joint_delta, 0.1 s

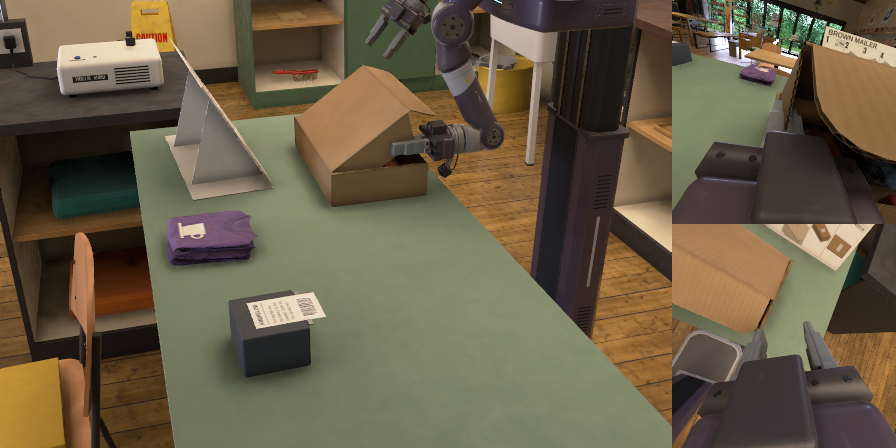R joints 20 15 72 112 -18 -56 -47, 336 -229 238, 62 5 -79, 54 -75 38, 54. L joints -20 99 45 63 26 -114 14, 406 158 122, 100 7 -1, 7 -100 5, 7. Torso joints 950. Base. Camera 910 1769 815, -20 -86 -47, -97 23 -1

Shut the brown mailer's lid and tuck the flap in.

R411464458539568582470500 L500499500501502502502499
